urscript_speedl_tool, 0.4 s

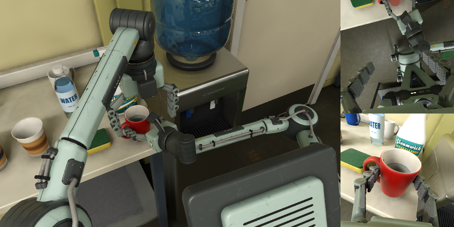R -125 677 638, -61 34 72, 76 0 65, 77. L -71 476 447, 0 100 0, 90 0 43, 116. Camera 1587, -2 71 71, 100 3 0

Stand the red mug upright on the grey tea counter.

speedl(in_tool([-0.005, 0.000, 0.003, 0.00, 0.00, 0.00]), a=5) # right
rq_move(114) # right
speedl(in_tool([0.000, 0.000, 0.000, 0.00, 0.00, 0.00]), a=5) # left
rq_move(0) # left
